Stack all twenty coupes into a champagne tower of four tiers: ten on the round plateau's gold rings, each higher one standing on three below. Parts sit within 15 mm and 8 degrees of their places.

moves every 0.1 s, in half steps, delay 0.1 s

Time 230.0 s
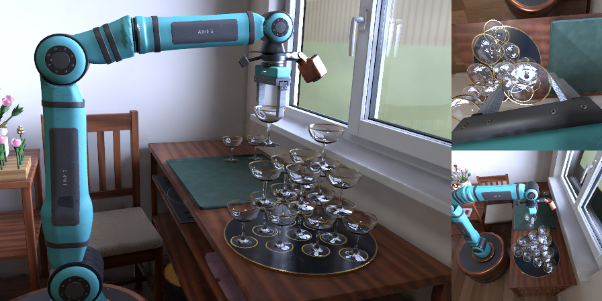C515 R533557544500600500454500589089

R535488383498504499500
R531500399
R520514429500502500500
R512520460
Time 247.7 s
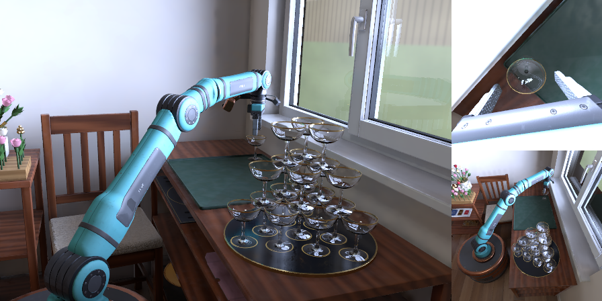C515 R537608721500600500479500402110

hold
R498512499
R498528501
R498540501
R496540501
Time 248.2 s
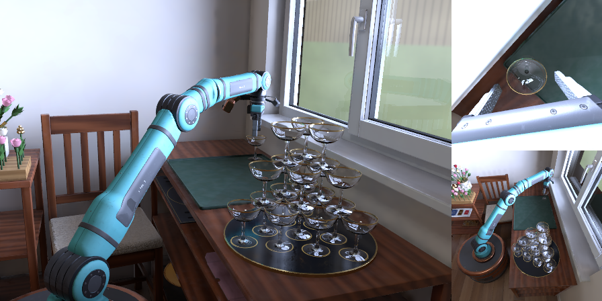C515 R537611721500600500479500402110

R496532499
R496522499
hold
hold
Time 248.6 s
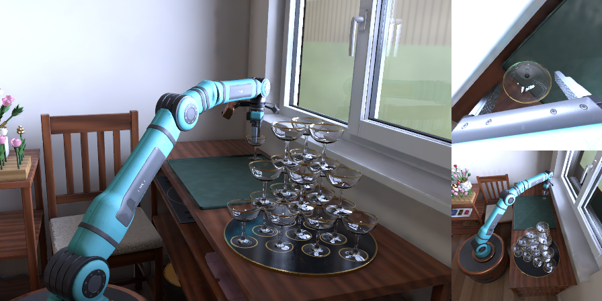C515 R537618722500600500479500402110

hold
R498496499500500500472
hold
hold
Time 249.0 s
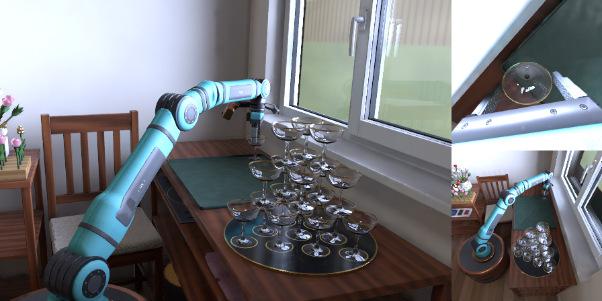C515 R537618722499600500479500402089

hold
R499492498
R497482497
R499460487500500500504
R499438473
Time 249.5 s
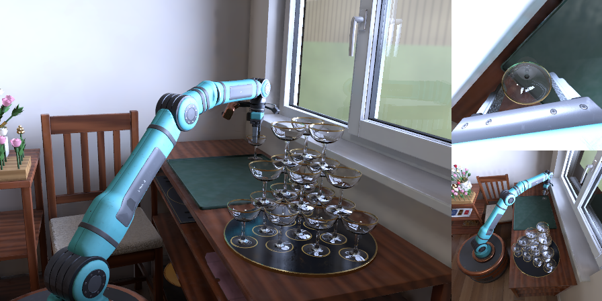C515 R537617721499600500479500402089

R502420449501502498500
R503412424501504498500
R505412404500506500500
R506416391500508500500
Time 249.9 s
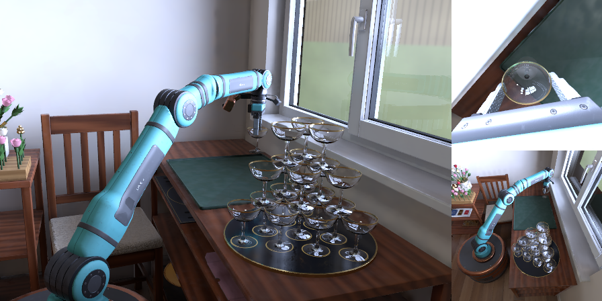C515 R538603712500600501478501402089

R508424386500508500500
R508428386498510499500
R508430384498510499500
R508432384498510499500
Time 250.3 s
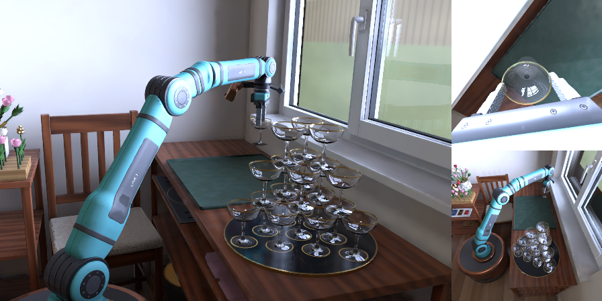C515 R540590692500600500473500404089

R507434379500510500500
R505434379500510500500
R507436379500512500500
R507438379498512499500
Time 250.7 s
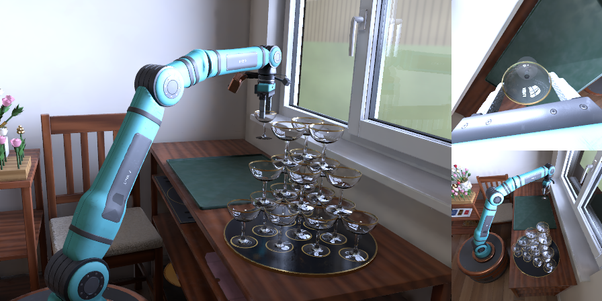C515 R541579671500600501467500406089

R507440379498512499500
R508440377500512500500
R507440379500512500500
R508440377500514500500
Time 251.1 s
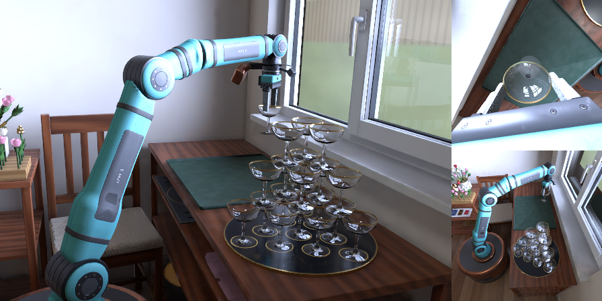C515 R543569649500600501460500408089

R508442377498514499500
R506442377498514499500
R506444377498512499500
R508444377500512500500
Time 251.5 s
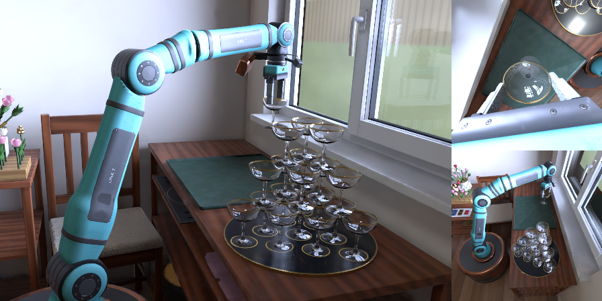C515 R545559627499600500452500412089

R508444376501512498500
R508444376500514500500
R506444377498514499500
R508446377498514499500
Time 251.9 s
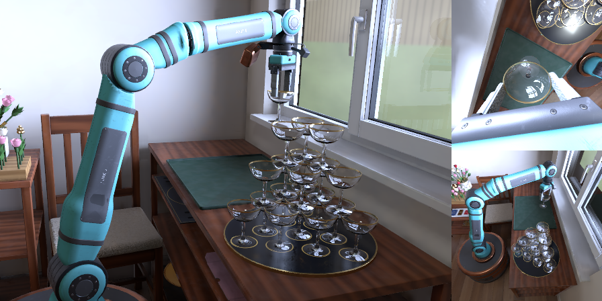C515 R547550605500600501445500416089

R508446377498512499500
R508448376500512500500
R507448375500512500500
R507448373498512499500
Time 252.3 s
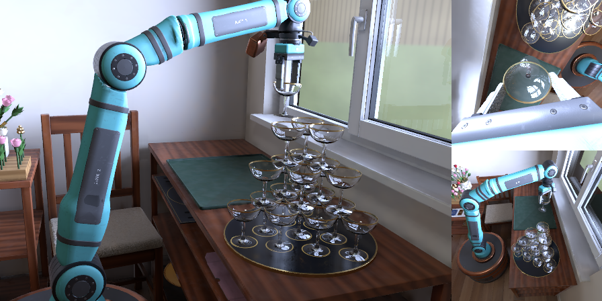C515 R549541584499600501439500421089

R507450373498512499500
R509452374498510499500
R507456373498510499500
R508458371499510498500
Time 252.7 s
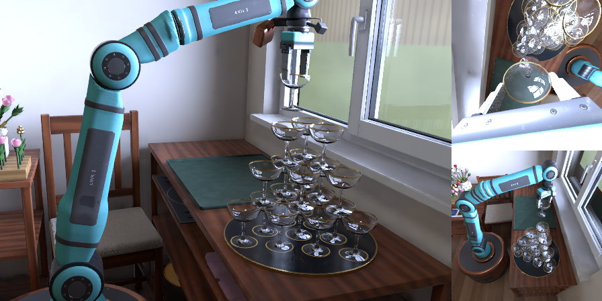C515 R551533561499600501434500425089

R508464371498510499500
R508472369500510500500
R507486379500508500500
R507504394500508500500
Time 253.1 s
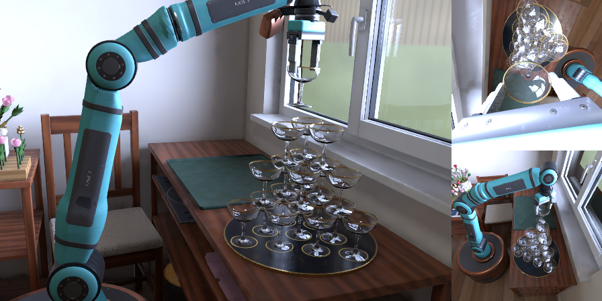C515 R553527538500600501429500429089

R503516424
R502526455
R499522481
R498512493
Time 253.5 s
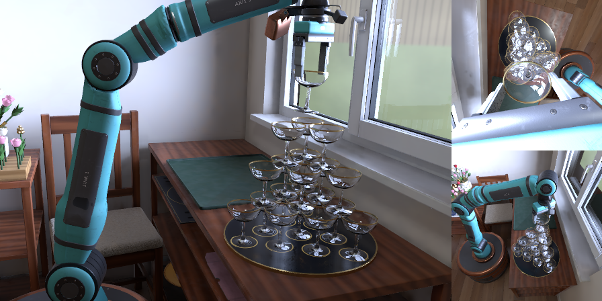C515 R554530526500600501427500431089

hold
hold
hold
R498496499503500497500
R500498500506500493500
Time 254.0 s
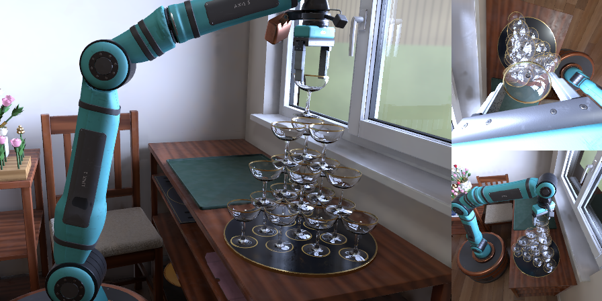C515 R554532525500600500427500431089

R498500499509502490500
R498506499509502490500
R496512501507500491500
R498518499
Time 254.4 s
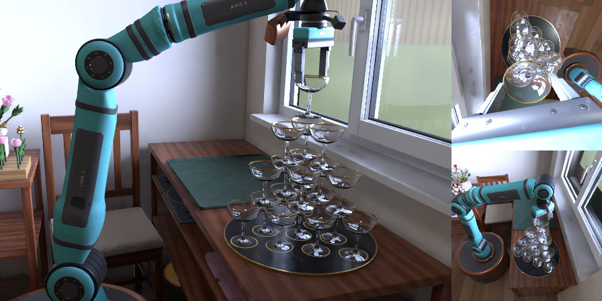C515 R554533525505600505427507432089

R498520499
R498516499
R498512499
R496506499
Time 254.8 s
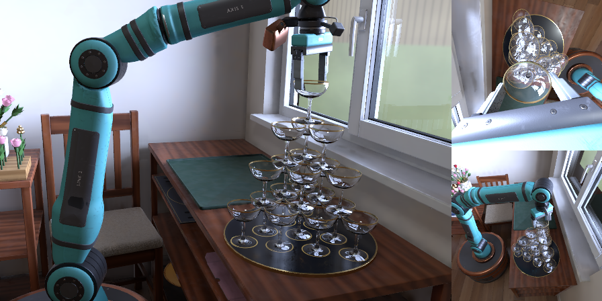C515 R554536525506600506428509432089

R496502499
R496502499500500500513
hold
R498502499
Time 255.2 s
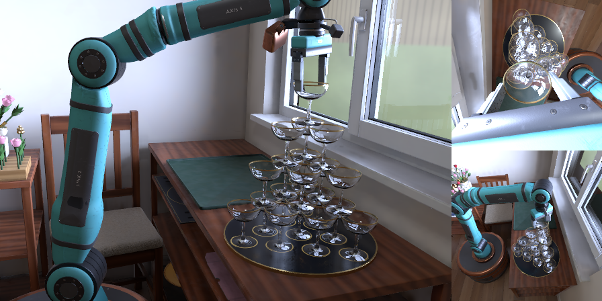C515 R554537525506600506428509432102

hold
R496496499499500502500
R494488498494500507500
R495476496488500513500
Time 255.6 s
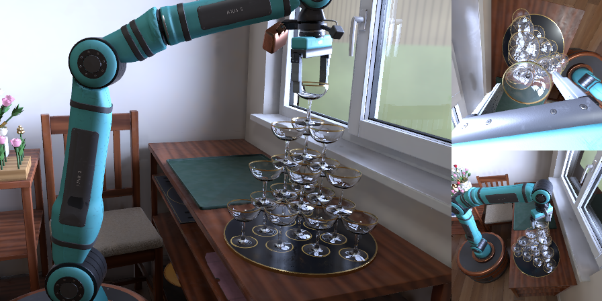C515 R554537525505600505427507432102

R495456496488500511500
R492440498494500507508
R478430498
R459432497
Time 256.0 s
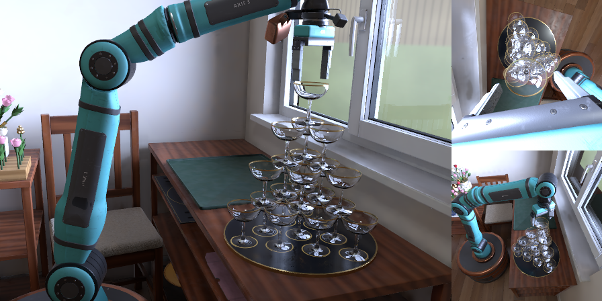C515 R553528525500600500427500431110

R437454496
R416474495
R393488495
R383492494
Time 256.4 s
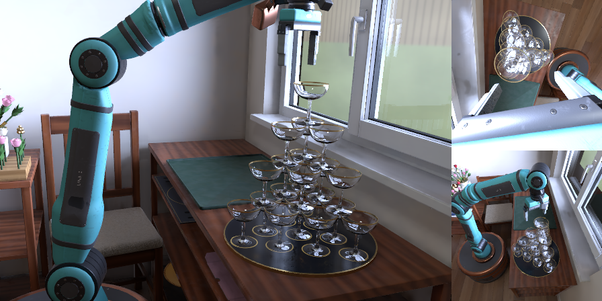C515 R540522524500600500427500431110

R379494495
R383496494
R395502495
R414508496
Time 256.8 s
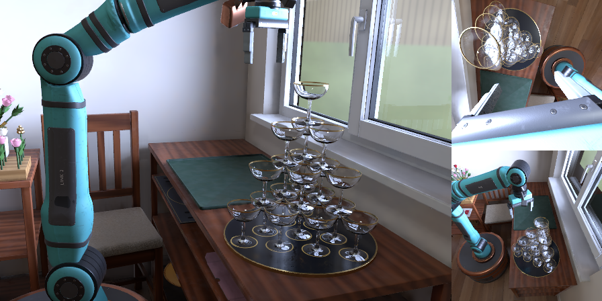C515 R519522523500600500427500431110

R440514498
R465516498
R485512500
hold
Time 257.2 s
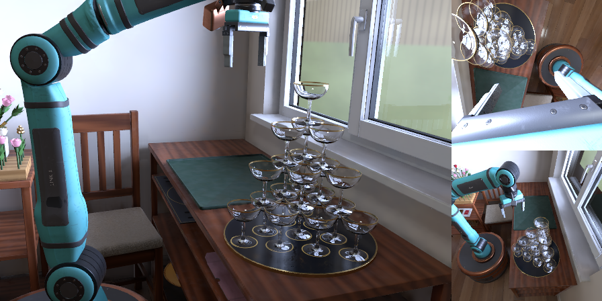C515 R511524523500600500427500431110

hold
hold
hold
hold
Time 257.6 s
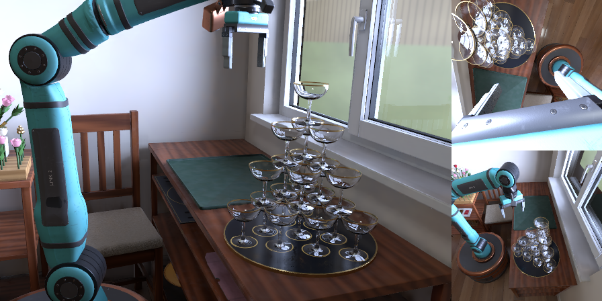C515 R511525523500600500427500431110

hold
hold
hold
hold
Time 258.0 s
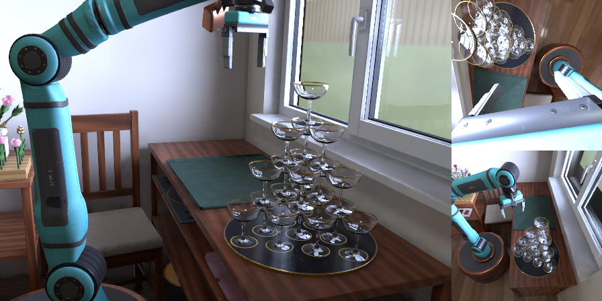C515 R511525523500600500427500431110

done
